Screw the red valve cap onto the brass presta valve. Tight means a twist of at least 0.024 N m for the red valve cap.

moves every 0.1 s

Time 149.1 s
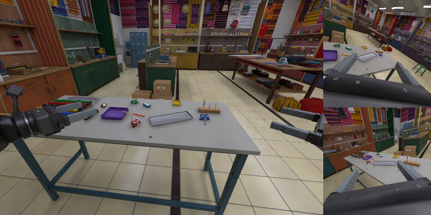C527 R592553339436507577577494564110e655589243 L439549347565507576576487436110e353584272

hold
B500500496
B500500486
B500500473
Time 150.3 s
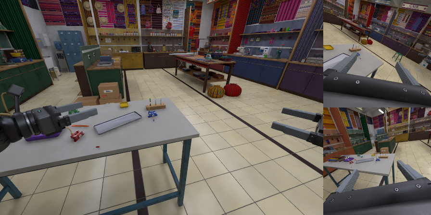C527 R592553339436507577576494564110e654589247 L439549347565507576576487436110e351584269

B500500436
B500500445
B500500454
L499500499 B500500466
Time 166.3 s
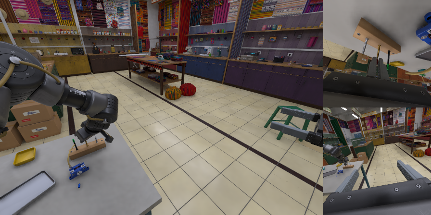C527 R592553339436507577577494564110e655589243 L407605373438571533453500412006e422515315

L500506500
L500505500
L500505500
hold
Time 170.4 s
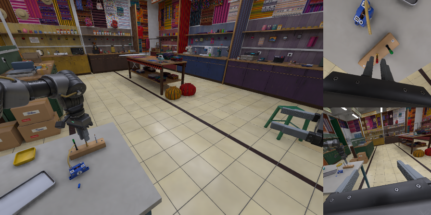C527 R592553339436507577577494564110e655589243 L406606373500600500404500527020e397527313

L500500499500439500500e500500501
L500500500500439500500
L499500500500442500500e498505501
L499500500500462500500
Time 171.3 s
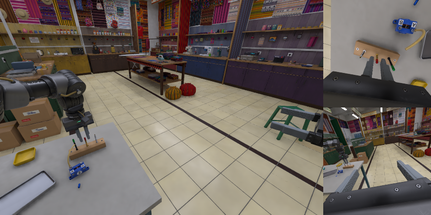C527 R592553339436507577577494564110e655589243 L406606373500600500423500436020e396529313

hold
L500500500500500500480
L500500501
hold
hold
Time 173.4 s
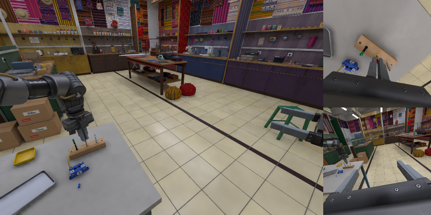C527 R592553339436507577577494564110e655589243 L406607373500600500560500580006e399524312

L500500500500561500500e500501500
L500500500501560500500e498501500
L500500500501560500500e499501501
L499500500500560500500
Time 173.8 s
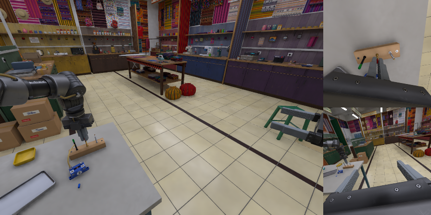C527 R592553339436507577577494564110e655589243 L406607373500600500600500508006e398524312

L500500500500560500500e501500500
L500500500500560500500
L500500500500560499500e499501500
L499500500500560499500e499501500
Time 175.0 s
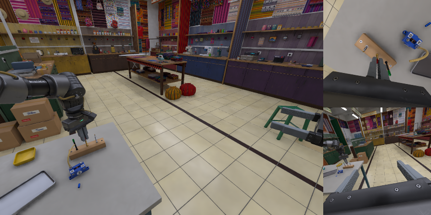C527 R592553339436507577577494564110e655589243 L406606373500600500456500410006e400521311

hold
L500500500500494500514
L500500500500486500508
L500500500500467500500
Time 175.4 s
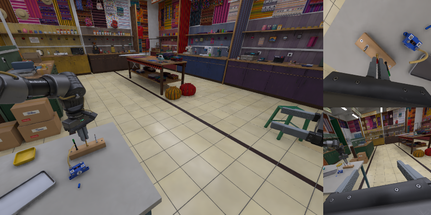C527 R592553339436507577577494564110e655589243 L406606373500600500463500407013e400522311

L499500500500449500500
L499500500500438500500
L499500500500436500500
L500500500500435500500
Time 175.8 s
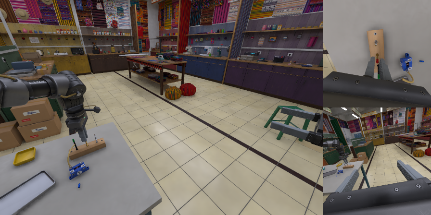C527 R592553339436507577577494564110e655589243 L406607373500600500539500408014e398526312

L500500500500435500500e499505502
L500500500500436500500e501500501
L501499500500436500500e501498500
L500499500500436500500e501498500
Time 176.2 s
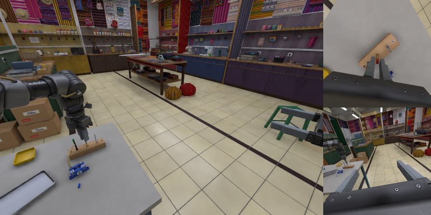C527 R592553339436507577577494564110e655589243 L406606374500600500596500473014e397528313

L500500500500436500500e501499501
L500500500500435500500e500500500
L500500500500436500500e500500500
L500500499500436500500e500500501
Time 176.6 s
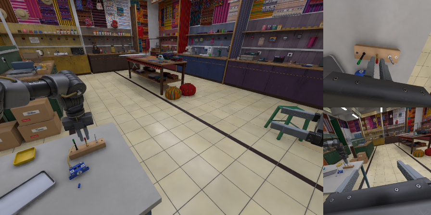C527 R592553339436507577577494564110e655589243 L406606374500600500582500558014e397527313

L500500499500435500500e500500501
L500500500500435500500e500500500
L500500500500436500500e500500500
L500500500500437500500e501500501
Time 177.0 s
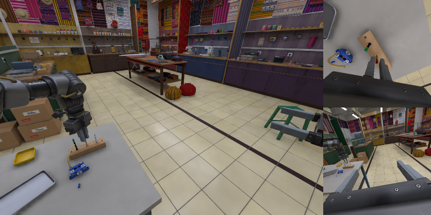C527 R592553339436507577577494564110e655589243 L406607374500600500506500600014e397527313

L500500500499436500500e501501500
L500500500499435500500e502501501
L500500500500435500500e500500500
L500500499500436500500e499499499
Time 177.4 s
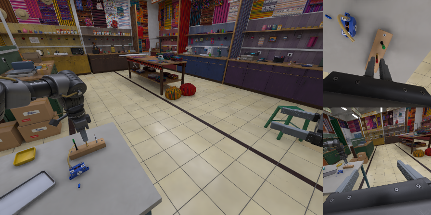C527 R592553339436507577577494564110e655589243 L406607374500600500426500567014e397528313

L499499499500436500500e499499499
L499499500500436500500e500499500
L500500500500436500500
L500501500500435500500e499504501
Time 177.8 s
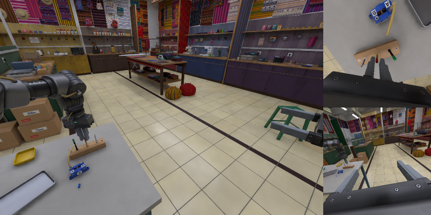C527 R592553339436507577577494564110e655589243 L406607374500600500401500485014e397528313

L500501500500440500500e500502501
L500500500500461500500
L501499500500483500500
hold
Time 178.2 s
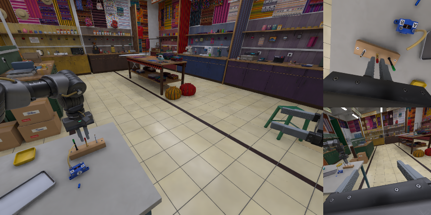C527 R592553339436507577577494564110e655589243 L406607374500600500425500433014e397529313

L500500500
hold
L500500499500502500486
L500500499500503500500
L500500500500517500500
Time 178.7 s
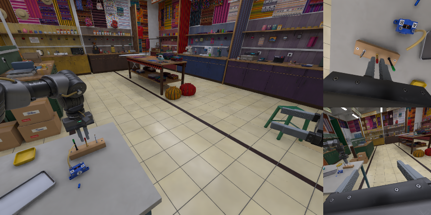C527 R592553339436507577577494564110e655589243 L406607373500600500424500435006e397529313

L499500500500540499500
L499500500500557500500e503488496
L500500500500563500500
L500500500500564500500
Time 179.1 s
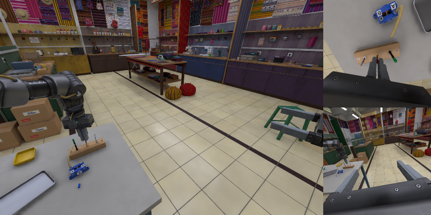C527 R592553339436507577577494564110e655589243 L406607373500600500400500497006e398525312

L500500500500565500500e501497499
L500501500500565500500
L499501500500565500500e499502500
L499501500500565500500
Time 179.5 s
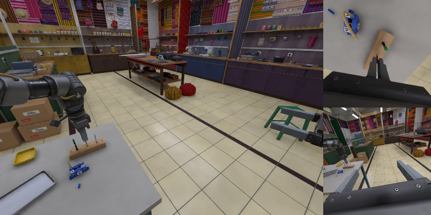C527 R592553339436507577577494564110e655589243 L406607373500600500435500576006e399524312

L499501500500565500500e498502499
L499501500500564500500e498502499
L499501500500564500500
L499501500500565500500e500499499
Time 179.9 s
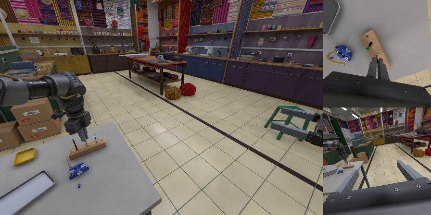C527 R592553339436507577577494564110e655589243 L406607373500600500518500598006e399524312

L499501500501565500500e498502500
L499501500500564500500e498503500
L499501500500565500500e499501500
L499501500500565500500
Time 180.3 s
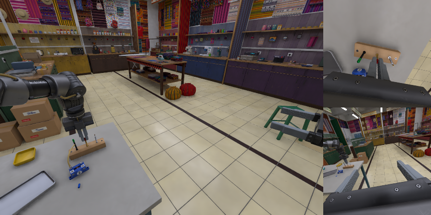C527 R592553339436507577577494564110e655589243 L406607373500600500589500547006e398524312

L500501500500564500500e500500500
L500501500500564500500e499503500
L499501500500564499500e498502500
L499501500500565499500e499500499
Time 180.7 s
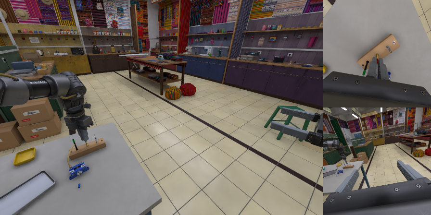C527 R592553339436507577577494564110e655589243 L406607373500600500592500460006e398524312

L499501500500565500500e500501500
L499501500500565500500e500501500
L499501500500565500500e499501500
L500501500500565500500
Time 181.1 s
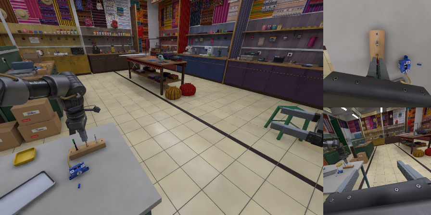C527 R592553339436507577577494564110e655589243 L406607373500600500526500403006e398524312

L500501500500564500500
L500501500500552500500
L499501500500528500500
hold
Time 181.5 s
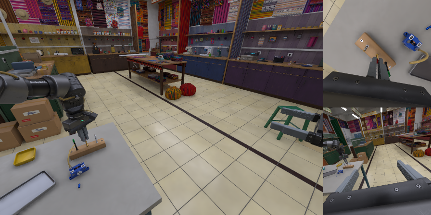C527 R592553339436507577577494564110e655589243 L406607373500600500459500409006e400521311

hold
hold
L499501500500494500514
L500501500500485500508
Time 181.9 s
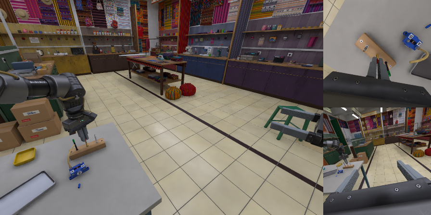C527 R592553339436507577577494564110e655589243 L406607373500600500460500408007e400521311

L500501500500466500500
L500500500500448500500
L499499500500438500500
L500499500500436500500
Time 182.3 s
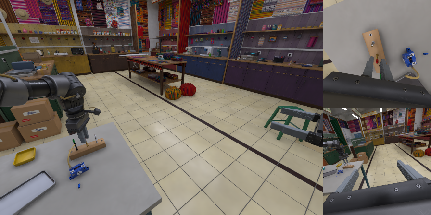C527 R592553339436507577577494564110e655589243 L406607373500600500521500402020e398525312

L500500500500436500500
L500500500500436500500e498507502
L500500500499436500500e501502501
L500499500499436500500e502499500
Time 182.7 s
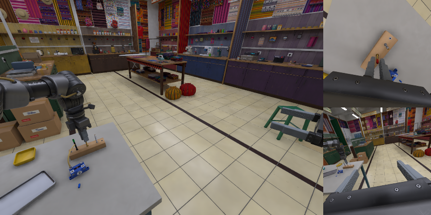C527 R592553339436507577577494564110e655589243 L406607373500600500589500455014e397528313

L500500500500436500500e501498500
L500500500500436501500
L500500499500436500500e499500500
L500500499500435500500e499498499
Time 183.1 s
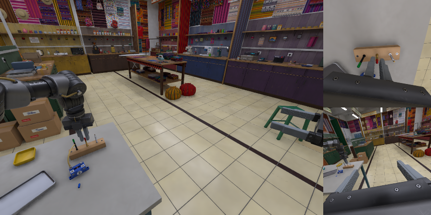C527 R592553339436507577577494564110e655589243 L406607373500600500591500541014e397528313

L500500500500436500500e500499500
L500499500500436500500e501500501
L500500500500435500500e500500500
L500500500500435500500e501499501
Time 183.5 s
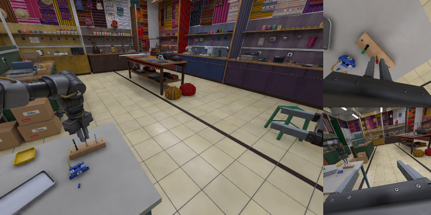C527 R592553339436507577577494564110e655589243 L406607373500600500525500597014e397528313

L500500500500436500500e501501502
L500500500499436500500e501501500
L500500499499436500500e500500499
L500500500500436500500e500500500
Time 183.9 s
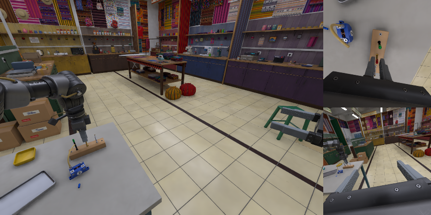C527 R592553339436507577577494564110e655589243 L406607373500600500440500580014e397528313

L500500500500436500500e500500500
L499500500500436500500e500500500
L499500500500436500500e500499500
L500500500500436500500e500499500
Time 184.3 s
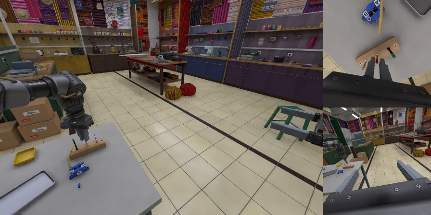C527 R592553339436507577577494564110e655589243 L406607373500600500400500504014e397528313

L500500499500436500500
L500499499500440500500
L500500500500460500500
L500500500500484500500
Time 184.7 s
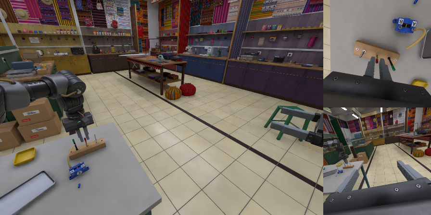C527 R592553339436507577577494564110e655589243 L406607373500600500425500433014e396530313

L500500500500497500500
hold
hold
L500500500500502500486
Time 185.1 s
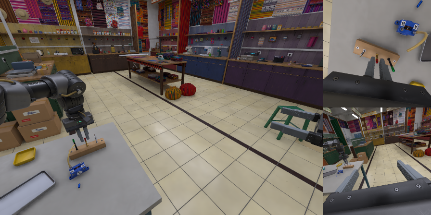C527 R592553339436507577577494564110e655589243 L406607373500600500427500431014e396530313

L500500500500508500500
L500500500500528500500
L500500500500550500500e504490498
L500500499500562500500
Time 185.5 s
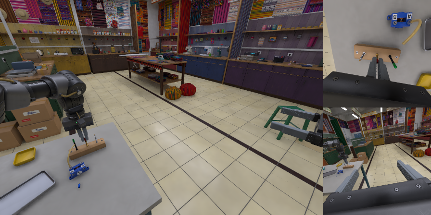C527 R592553339436507577577494564110e655589243 L406607373500600500408500461006e397529313

L500500499500564500500
L500500499500565500500
L500500499500564500500
L500500499500564500500e503495500
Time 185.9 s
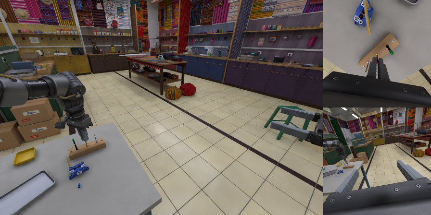C527 R592553339436507577577494564110e655589243 L406607373500600500412500547006e398524312

L500500500500565500500e502499501
L499500500500565500500e501501501
L499500500500565500500e501500500
L499500500500565500500e501500500
